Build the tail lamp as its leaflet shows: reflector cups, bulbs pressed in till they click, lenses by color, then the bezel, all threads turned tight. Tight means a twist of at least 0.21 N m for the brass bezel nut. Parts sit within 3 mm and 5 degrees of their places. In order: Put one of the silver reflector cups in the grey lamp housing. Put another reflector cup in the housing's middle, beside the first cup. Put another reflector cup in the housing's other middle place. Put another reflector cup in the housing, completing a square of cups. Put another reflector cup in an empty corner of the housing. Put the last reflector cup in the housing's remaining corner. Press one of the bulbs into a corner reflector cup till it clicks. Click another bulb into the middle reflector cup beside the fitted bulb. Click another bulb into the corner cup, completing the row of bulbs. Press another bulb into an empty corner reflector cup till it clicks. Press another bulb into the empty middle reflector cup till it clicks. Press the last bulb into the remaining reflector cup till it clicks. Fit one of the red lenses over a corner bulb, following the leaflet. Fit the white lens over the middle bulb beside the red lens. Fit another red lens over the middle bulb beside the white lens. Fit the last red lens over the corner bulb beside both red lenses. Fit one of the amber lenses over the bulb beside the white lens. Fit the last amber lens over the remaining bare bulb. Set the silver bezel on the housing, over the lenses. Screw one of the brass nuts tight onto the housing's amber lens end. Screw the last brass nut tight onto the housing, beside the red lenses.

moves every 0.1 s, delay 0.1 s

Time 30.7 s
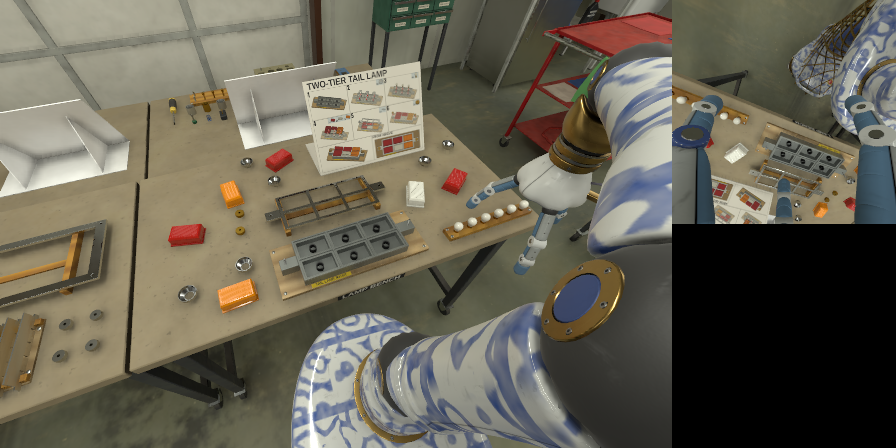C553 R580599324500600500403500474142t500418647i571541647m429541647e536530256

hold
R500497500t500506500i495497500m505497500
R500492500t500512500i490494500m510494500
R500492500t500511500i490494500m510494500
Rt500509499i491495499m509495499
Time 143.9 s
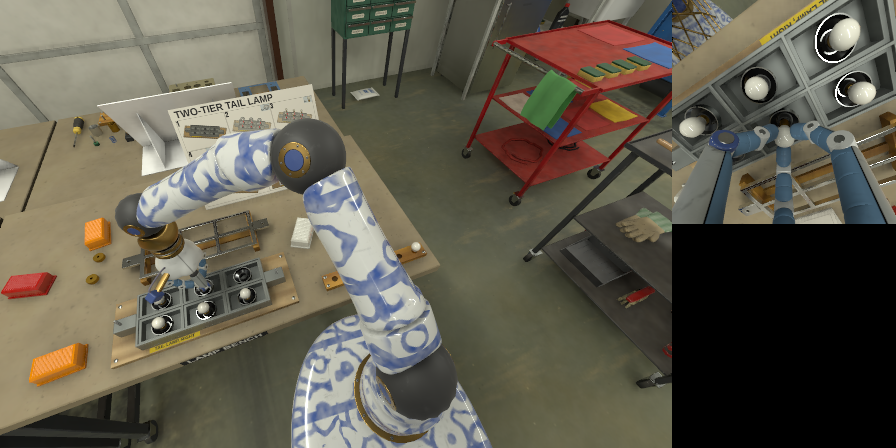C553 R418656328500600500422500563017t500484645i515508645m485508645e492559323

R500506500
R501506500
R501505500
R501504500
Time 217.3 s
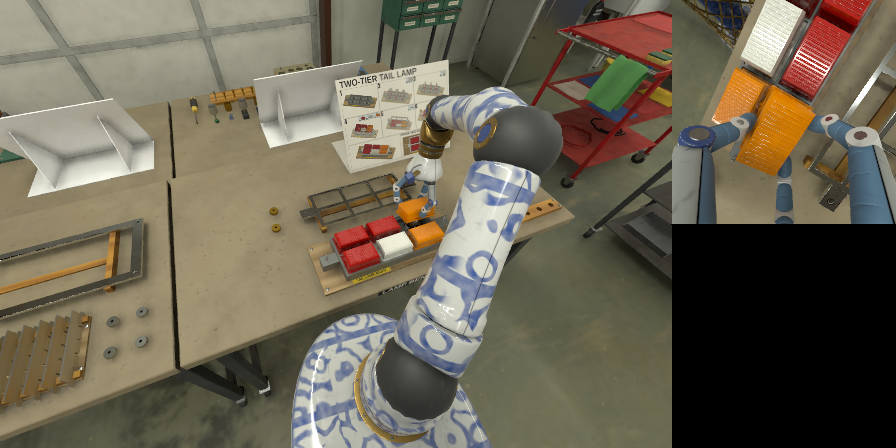C553 R557650383491596473465522591061t500458647i532519646m469519646e558556325

hold
R499505499500499500500
R498512499
R499515499
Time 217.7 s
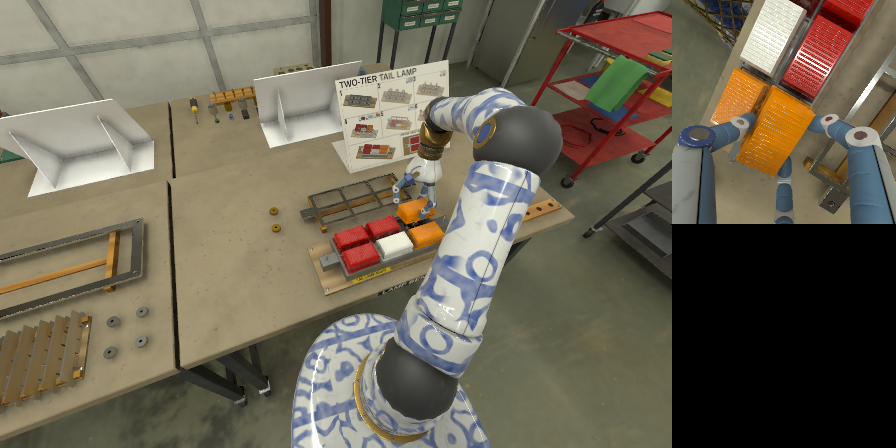C553 R556651382491596473464522591061t500458647i532519646m469519646e558556325

R500514500
R500511499501499499500
R500508500
R500504502500500500500
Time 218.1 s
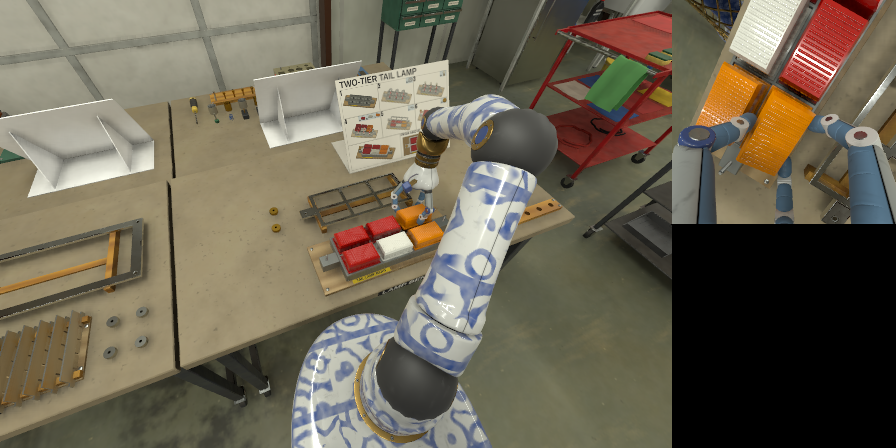C553 R556657382492596473464522590061t500458647i532519646m469519646e558558327

R502502504t500508499i498495499m501496500
Rt500503500i499498500m500498500
Rt500500499i500501500m499501500
Rt500499500i501501500m498501500
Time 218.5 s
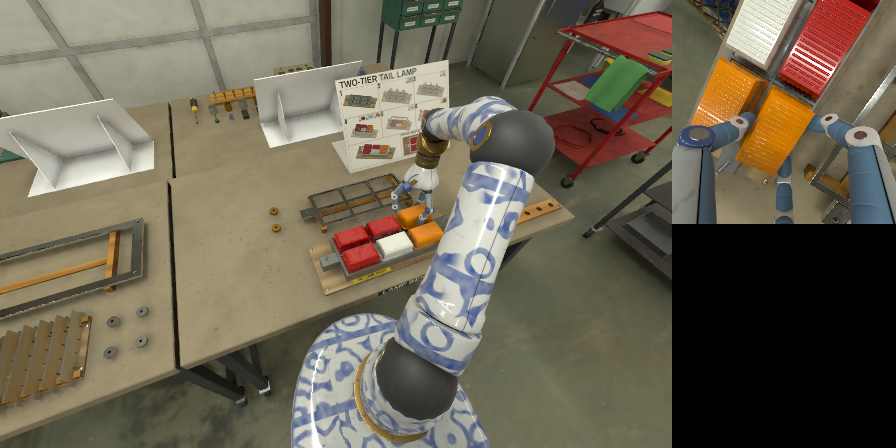C553 R557658383492596473464522591062t500456647i532519646m469518646e559559328

Rt500499500i502501500m497502500
Rt500499500i503501500m496502500
Rt500498500i503502500m495502501
Rt500497500m495502501
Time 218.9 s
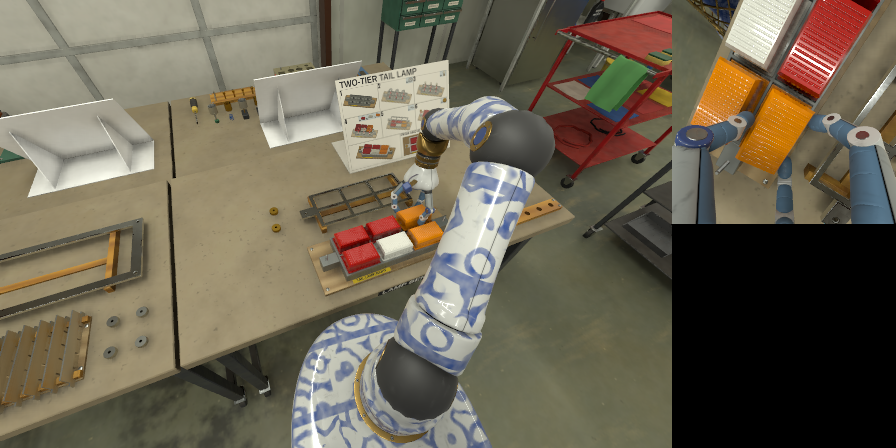C553 R557658383492596473464522591066t500454647i534520646m468520646e559559328

Rm495502501
R500500500m495503501
Ri501500500
Rm495503501
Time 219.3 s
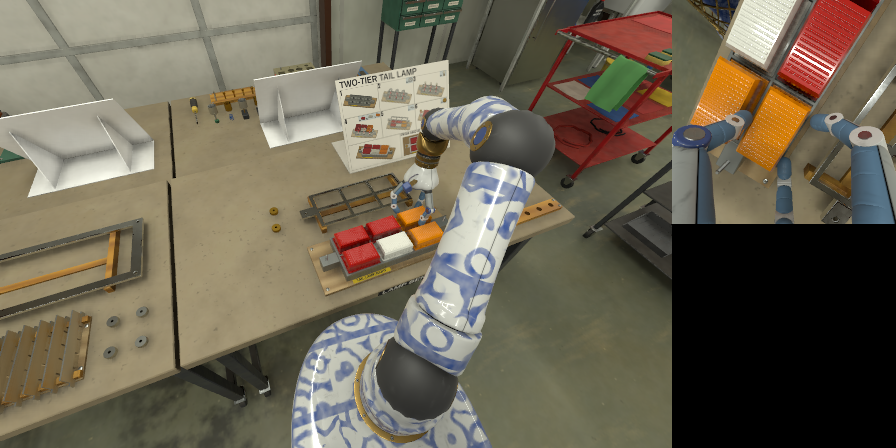C553 R557657383492596473464522591071t500452647i536521646m465521646e559559328

R499500500t500501500m495503500
R499499500
R499498500t500502500
R500496500
R500494499m502499500
R500493499t500501500i502501500m501499500
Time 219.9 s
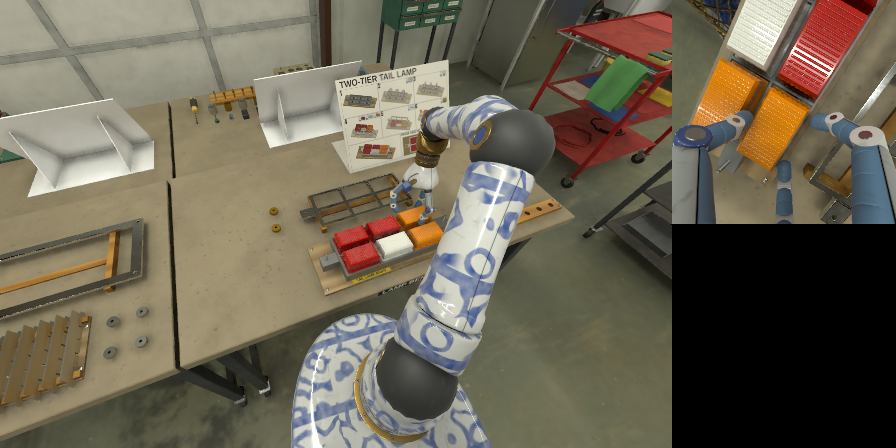C553 R556657383492596473464522591074t500453647i536521646m461523646e558559327

R500491499t500502499
R500487500i502501500m499500500
R500484500t500501500
R500485499i501500500
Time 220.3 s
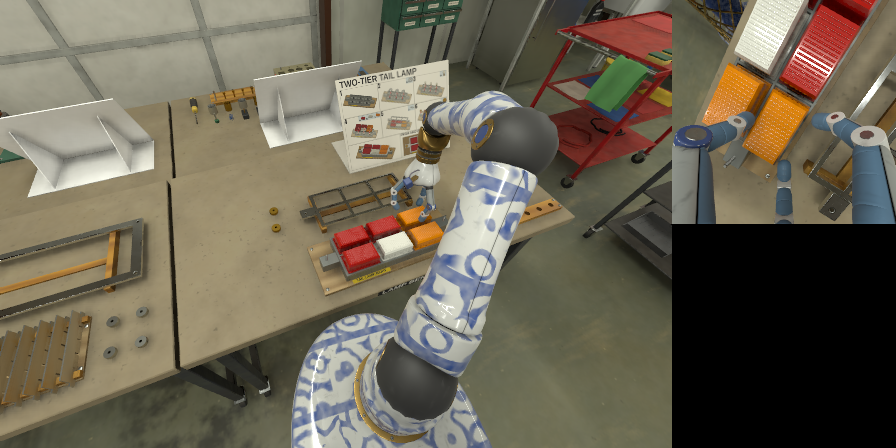C553 R556653383492596473464522591073t500455646i537522646m462522646e558557326

R500488499
R500493500
hold
R500500500
